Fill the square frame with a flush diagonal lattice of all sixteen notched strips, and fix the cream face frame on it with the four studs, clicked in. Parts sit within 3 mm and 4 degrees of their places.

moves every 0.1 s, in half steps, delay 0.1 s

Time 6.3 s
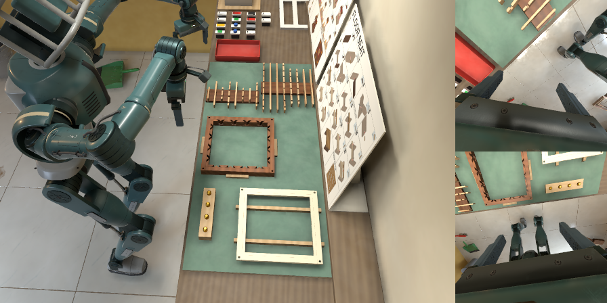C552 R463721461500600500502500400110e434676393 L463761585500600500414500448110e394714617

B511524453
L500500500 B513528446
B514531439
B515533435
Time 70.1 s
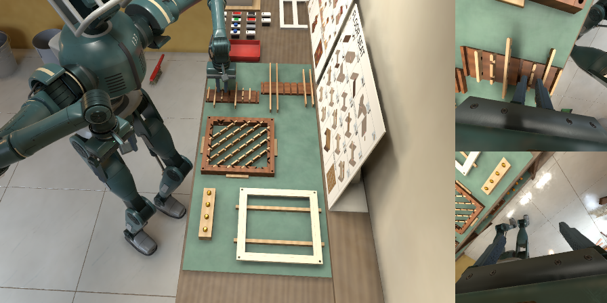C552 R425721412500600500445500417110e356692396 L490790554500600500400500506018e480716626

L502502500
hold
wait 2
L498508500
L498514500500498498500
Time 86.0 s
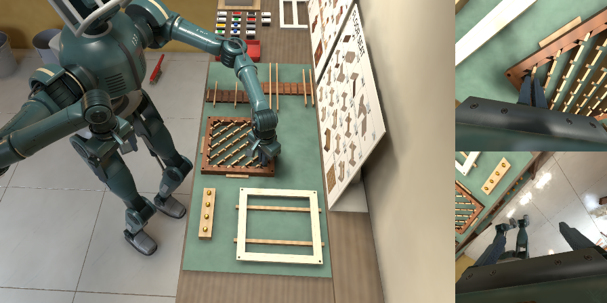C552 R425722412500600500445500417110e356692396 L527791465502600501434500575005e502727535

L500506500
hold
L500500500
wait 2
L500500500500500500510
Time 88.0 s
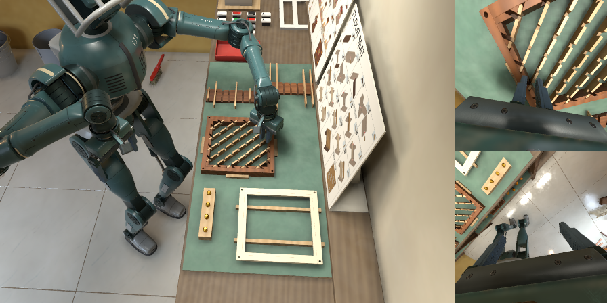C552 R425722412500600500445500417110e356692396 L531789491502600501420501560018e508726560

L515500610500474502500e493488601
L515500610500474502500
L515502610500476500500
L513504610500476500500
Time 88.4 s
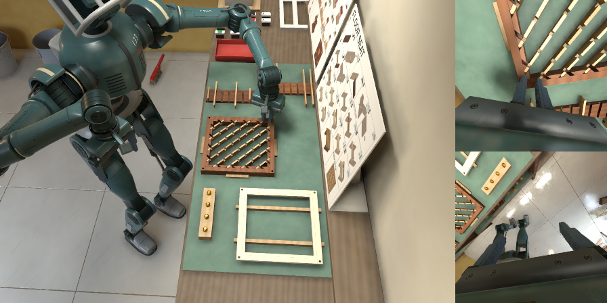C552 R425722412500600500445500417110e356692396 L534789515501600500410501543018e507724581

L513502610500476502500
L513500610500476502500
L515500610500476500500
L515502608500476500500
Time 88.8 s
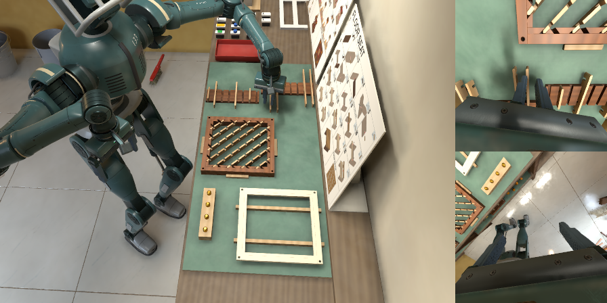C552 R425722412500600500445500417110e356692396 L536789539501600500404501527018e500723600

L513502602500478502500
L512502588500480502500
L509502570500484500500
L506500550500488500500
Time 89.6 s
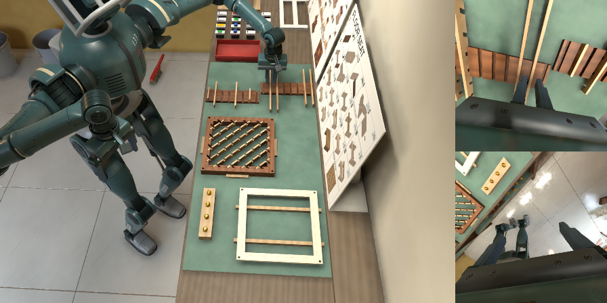C552 R425722412500600500445500417110e356692396 L540790565500600500400500506018e489719618

hold
hold
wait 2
L500510500
L500522498
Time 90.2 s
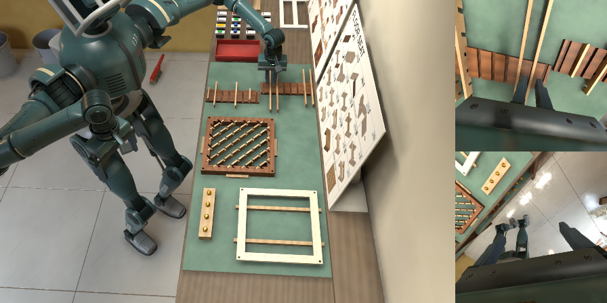C552 R425722412500600500445500417110e356692396 L540791565500600500400500506018e489719618

L500526498
L500522500502498500500
L500512500
L500504500500500500500
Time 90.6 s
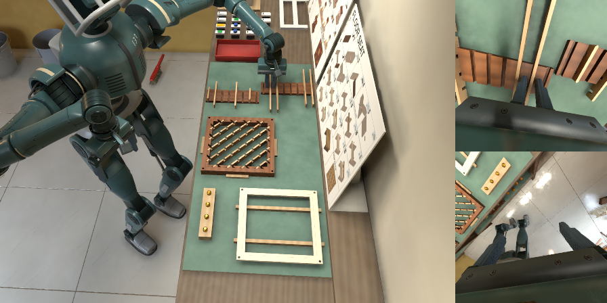C552 R425722412500600500445500417110e356692396 L540796565500600501400500505018e489720617

L500500500
L500500500500500500482
hold
hold
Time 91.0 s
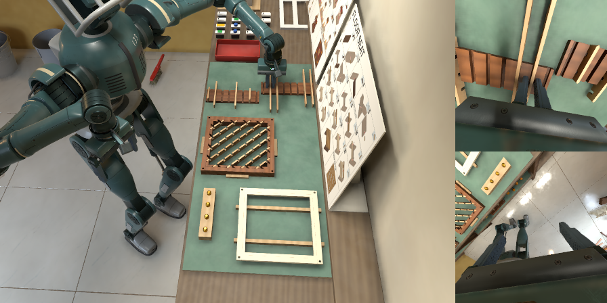C552 R425722412500600500445500417110e356692396 L540796565500600501400500505009e490720617

hold
hold
hold
L500490500
L500476498
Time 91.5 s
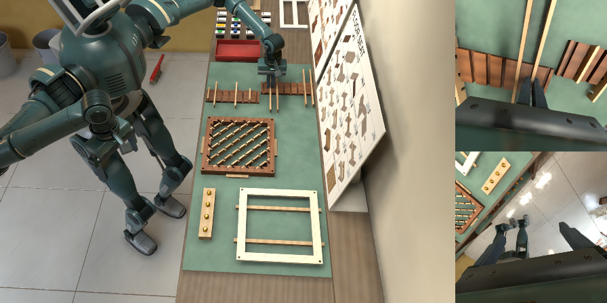C552 R425722412500600500445500417110e356692396 L540796565500600501400500506005e490721617

L495460489500496500500
L490454476500492500500
L478468446500484500500
L466490416500476502500e529502466
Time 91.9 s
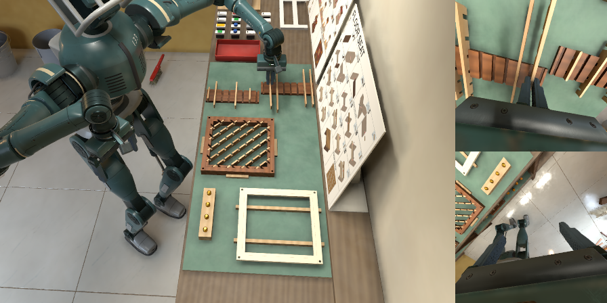C552 R425721412500600500445500417110e356692396 L538788561501600500400501501005e489719617

L461500403500472502500
L461500403500470500500
L458500401500470500500
L460500401500470500500
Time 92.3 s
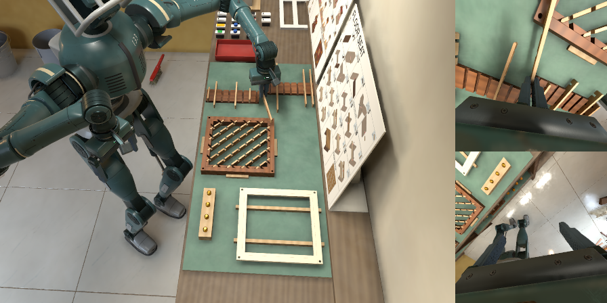C552 R425722412500600500445500417110e356691396 L530787540500600501402500480005e496721608

L460500401500470500500
L460500401500470500500e531510428
L461500403500470500500e528506425
L461500403500470500500
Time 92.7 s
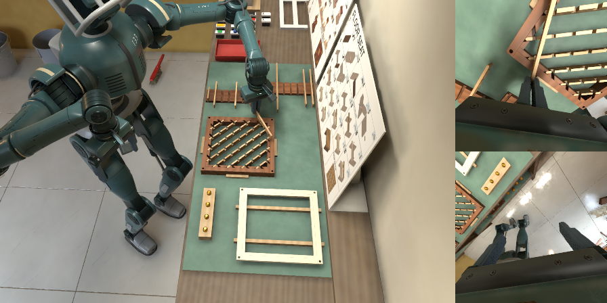C552 R425722412500600500445500417110e356692396 L521787519499600501409500459005e504724593

L461500405500470500500
L462500408498472500500
L467500420498476500500
L474500438500480500500
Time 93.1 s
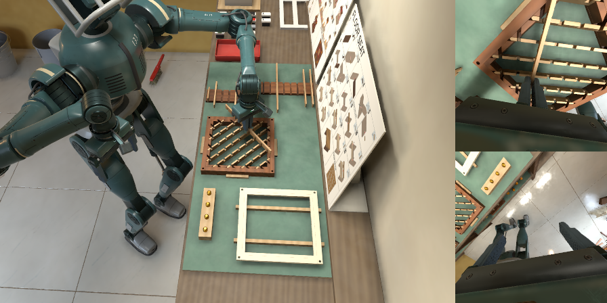C552 R425722412500600500445500417110e356692396 L513788499499600500419499441005e508726575

L483504459500486500500
L490508476500492500500
L495510489
L499508496
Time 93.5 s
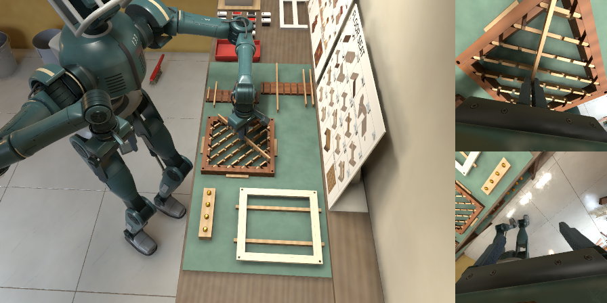C552 R425722412500600500445500417110e356692396 L510789491498600500425499434005e508728566

L502506500
hold
hold
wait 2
L498504500500500498500
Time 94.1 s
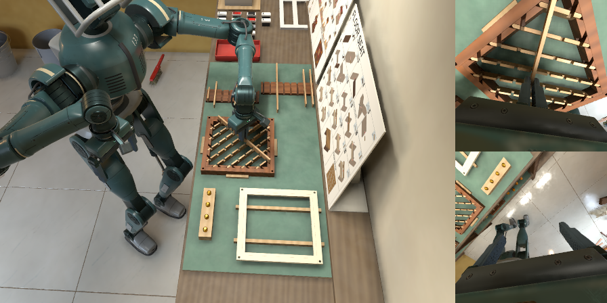C552 R425722412500600500445500417110e356692396 L510790490498600500425499434005e508729565

L496508501
L497508503
L499506502
L500504502
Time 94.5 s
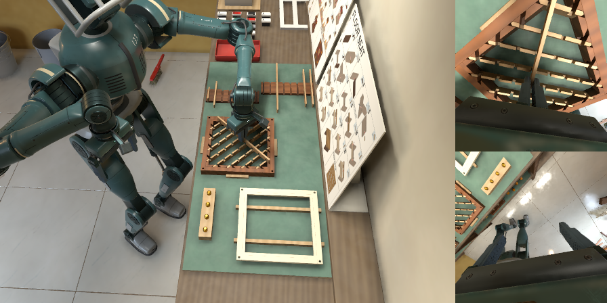C552 R425722412500600500445500417110e356692396 L509791491499600500425500434005e508729565

L502502501
L504502501
hold
L500502502
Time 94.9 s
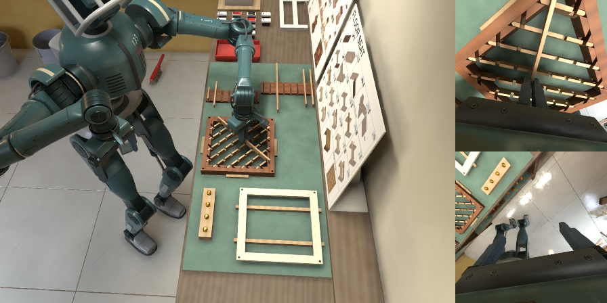C552 R425722412500600500445500417110e356692396 L510791491499600500425499434005e508729566

L500504500
hold
L500502500500500498500
hold
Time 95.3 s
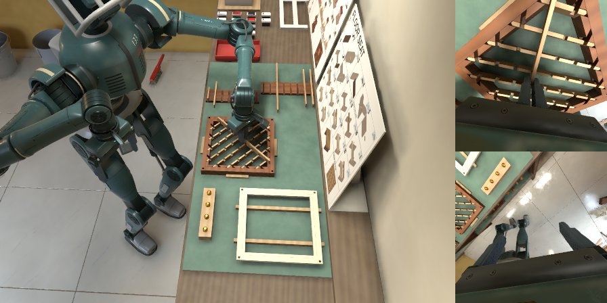C552 R425722412500600500445500417110e356692396 L510792491499600500425499434005e508730565

hold
L500500500
L500504500
L500508500
L500512500
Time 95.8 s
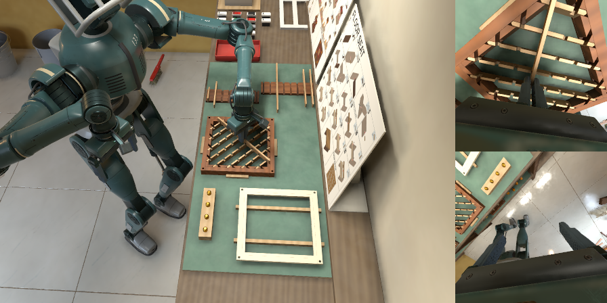C552 R425722412500600500445500417110e356692396 L510792491500600500425500434005e508730566

L500512500
L500512500
L500512500
L500508500
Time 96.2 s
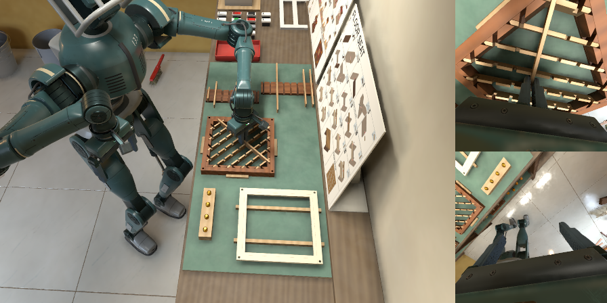C552 R425722412500600500445500417110e356692396 L510794491500600500425500434005e508731565

L500504500
hold
hold
L500500500500500500513
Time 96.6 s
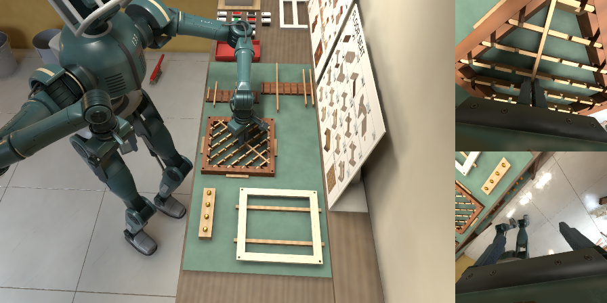C552 R425722412500600500445500417110e356692396 L510796491500600500425500434005e508731565

hold
hold
hold
hold
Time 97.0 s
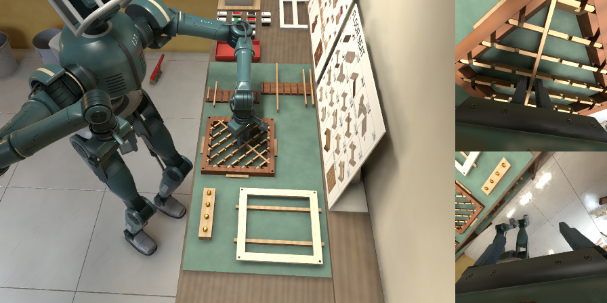C552 R425722412500600500445500417110e356692396 L510796491500600500425500434018e508731565

hold
L500490500
L500478502
L508466515500504500500
L517462533500510500500
L532474560500518500500
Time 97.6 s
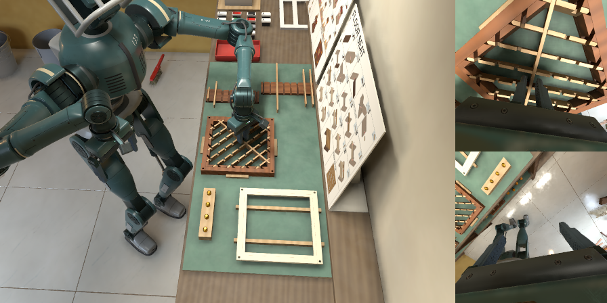C552 R425722412500600500445500417110e356692396 L510793491500600500425500434018e508730567

L542492584500524500500
L546502593500528502500
L547504595500530502500
L549502595500530500500
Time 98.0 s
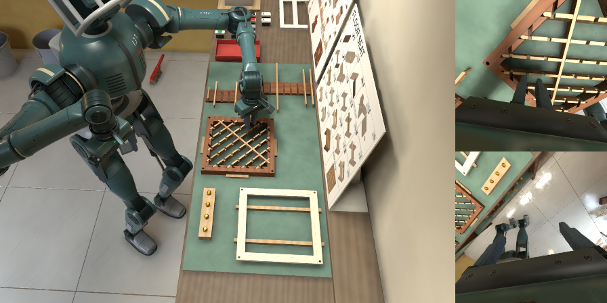C552 R425722412500600500445500417110e356692396 L518789508500600500415500448018e507726582

L549502597500530500500
L547502597500530500500e474480568
L549502595500528500500
L548502593500528500500
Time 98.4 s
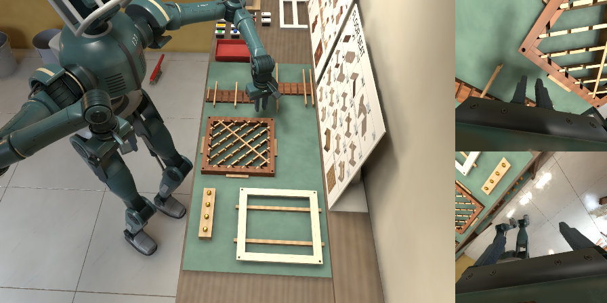C552 R425721412500600500445500417110e356692396 L529789529500600500405500468018e501723598

L546502593500530500500
L546502593500530500500
L545502590500528500500
L540502575500524500500
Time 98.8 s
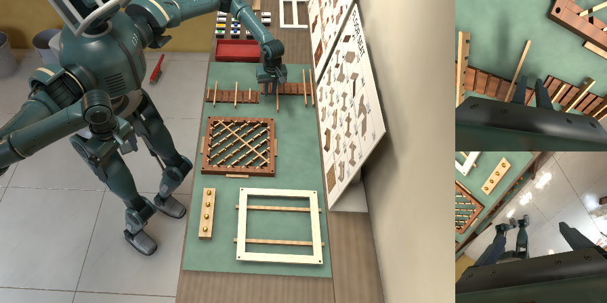C552 R425722412500600500445500417110e356691396 L539790550500600500401500489018e495721609

L532500562500520500500
L521500544500514500500
L513502528500508500500
L507504513
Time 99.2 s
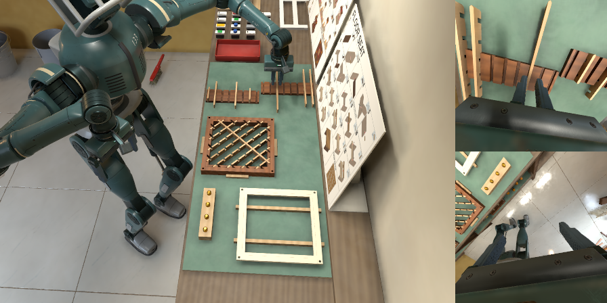C552 R425722412500600500445500417110e356691396 L546790563500600499400500504018e492720614

L503504503
L500504500
L500504498
hold
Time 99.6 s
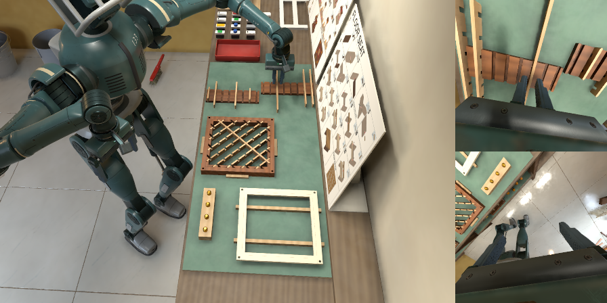C552 R425722412500600500445500417110e356691396 L547791565500600500400500505018e492720614

hold
hold
L500506500
L500512500
L500518498502502500500
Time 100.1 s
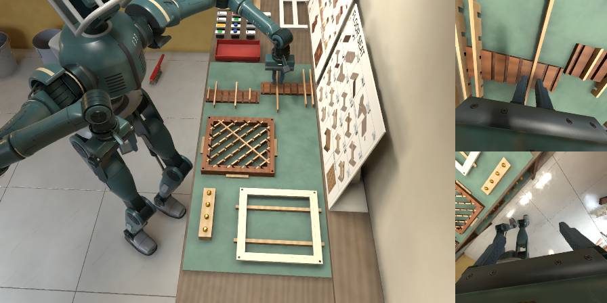C552 R425722412500600500445500417110e356691396 L547791565500600500400500505018e492720614

L500522498
L500520498
L500514500
hold
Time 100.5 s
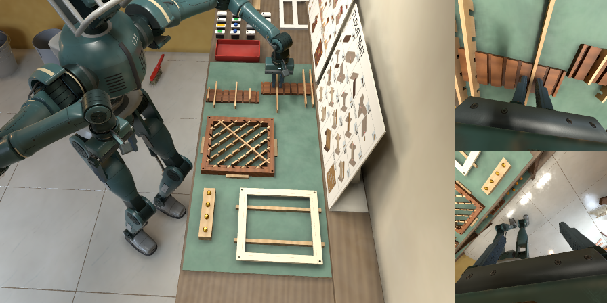C552 R425722412500600500445500417110e356691396 L547795565500600501400500506018e493721613

L500502500
L500500500500500500482
hold
hold
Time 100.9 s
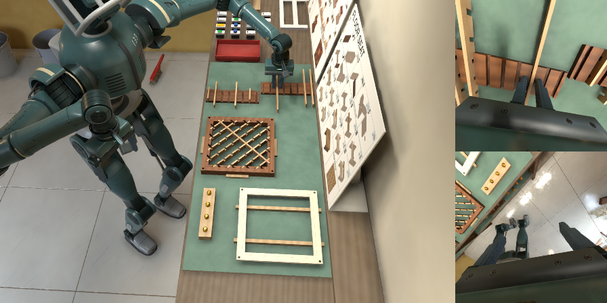C552 R425722412500600500445500417110e356691396 L547796565500600500400500506018e493722612

hold
hold
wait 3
L500490500
L500478498
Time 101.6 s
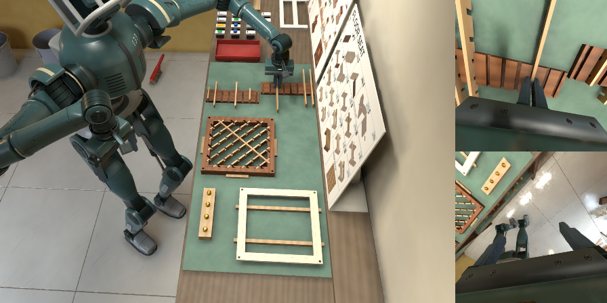C552 R425722412500600500445500417110e356691396 L547796565500600500400500506005e493722613

L496460491500498498500
L488452476500494500500
L473466449500484500500
L458488422500478500500
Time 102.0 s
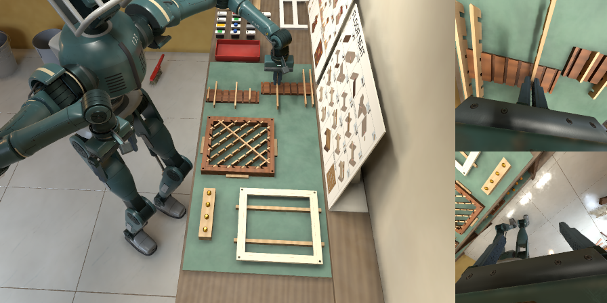C552 R425721412500600500445500417110e356691396 L546789562501600500400501504005e492720613

L450500409500474500500e525500467
L447500406500474500500e527502460
L450498408500474500500
L447502406500474500500
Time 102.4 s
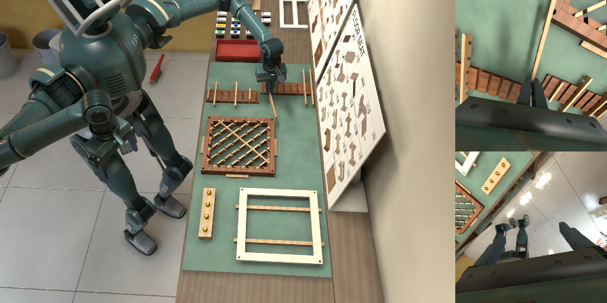C552 R425722412500600500445500417110e356692396 L536787544501600500401501486005e497720607

L450502408500472500500
L447500406498472500500
L447500406498474500500
L450500408500474500500
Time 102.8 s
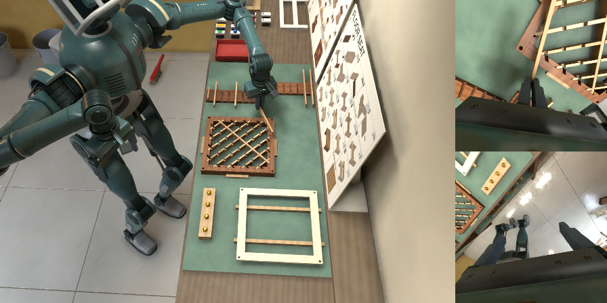C552 R425722412500600500445500417110e356692396 L525787524500600500406500467005e503723595

L450500408500472500500e522508422
L450500408500472500500e518506417
L450498409500474500500
L454498415500476500500
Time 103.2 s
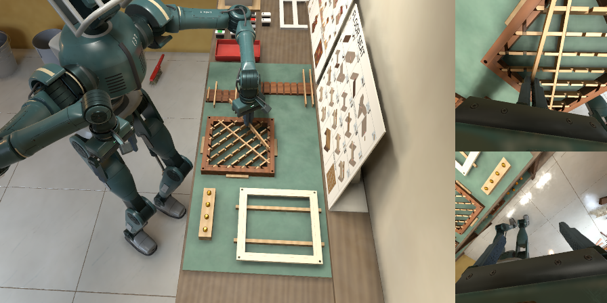C552 R425722412500600500445500417110e356692396 L514787504500600500414500449005e508726578

L459500426498480500500
L469502442498484499500
L478506460500488498500
L486508477500492500500
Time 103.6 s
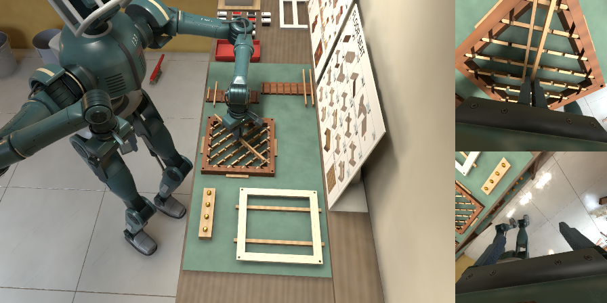C552 R425722412500600500445500417110e356692396 L505787488500600500423500436005e508728563

L496510491
L500508498
hold
L500502500
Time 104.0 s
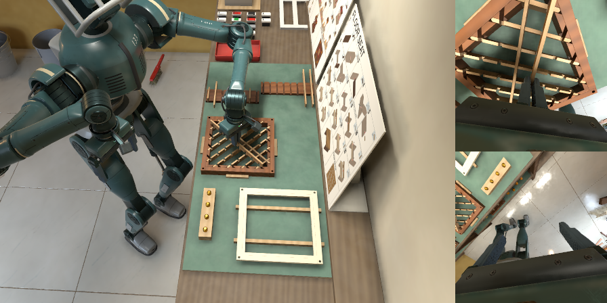C552 R425722412500600500445500417110e356692396 L503789485500600500425500433005e508729559

hold
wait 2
L502504501
L502510501
L502510501
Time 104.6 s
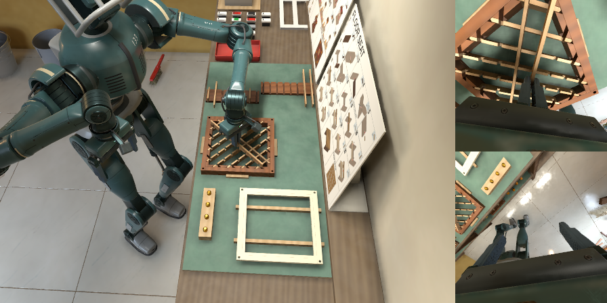C552 R425722412500600500445500417110e356692396 L504790485500600500425500434005e508729560

L500508500
L498504499
L498504499
L498502499
